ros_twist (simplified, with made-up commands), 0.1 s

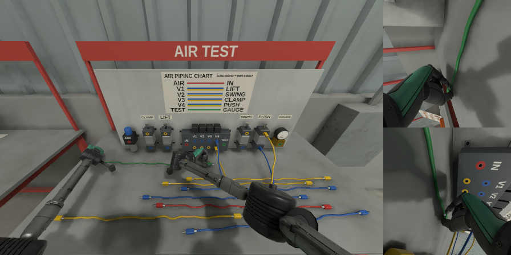R 580 -87 862, -3 -77 -63, 100 -3 0, 2, tips 15 36 125, 16 62 125, 6 44 75, -10 40 66, -22 39 60. L 603 554 863, 1 76 -65, -100 2 0, 3, tips 15 -33 125, 15 -60 126, 6 -43 74, -10 -41 66, -21 -40 59. Base. Head 0 30. Camera 116 0 1394, 84 0 -54, 0 -100 0

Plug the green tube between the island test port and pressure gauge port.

right_twist: {linear: {x: 0.000, y: 0.005, z: 0.059}, angular: {x: 0.00, y: 0.00, z: 0.00}}
right_gripper: {position: 0.000}
right_thumb: {thumb_x: 0.005, thumb_y: 0.049, thumb_z: -0.023}
right_index: {index_x: 0.010, index_y: -0.047, index_z: -0.023}
right_middle: {middle_x: 0.000, middle_y: 0.000, middle_z: 0.000}
right_ring: {ring_x: 0.000, ring_y: 0.000, ring_z: 0.000}
right_little: {little_x: 0.000, little_y: 0.000, little_z: 0.000}
left_twist: {linear: {x: -0.003, y: -0.007, z: 0.057}, angular: {x: 0.00, y: 0.00, z: 0.00}}
left_gripper: {position: 0.000}
left_thumb: {thumb_x: 0.005, thumb_y: -0.075, thumb_z: -0.023}
left_index: {index_x: 0.015, index_y: 0.068, index_z: -0.028}
left_middle: {middle_x: 0.001, middle_y: 0.000, middle_z: -0.021}
left_ring: {ring_x: 0.000, ring_y: 0.000, ring_z: -0.013}
left_little: {little_x: -0.002, little_y: 0.000, little_z: -0.021}
cmd_vel: {linear: {x: 0.000, y: 0.000}, angular: {z: 0.00}}
head: {pan: 0.00, tilt: 0.00}
